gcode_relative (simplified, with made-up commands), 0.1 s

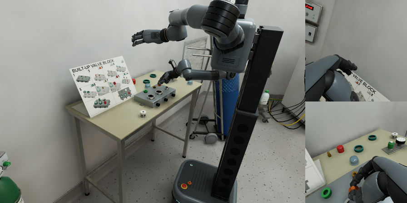R 456 -51 962, 51 43 -75, 46 -87 -19, 0, tips 18 36 124, 24 58 125, 6 44 65, -13 42 58. L 489 167 1289, 62 -62 -48, -74 -66 -11, 96, tips 17 13 122, 29 -106 123, 6 -107 125, -18 -107 121. Base. Camera 31 1163 1493, 32 -82 -47, -92 -39 5

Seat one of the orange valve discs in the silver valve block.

T1 G91 G1 X-2.7 Y6.9 Z-3.9
T1 M100 (middle) 0.0 1.0 -1.2
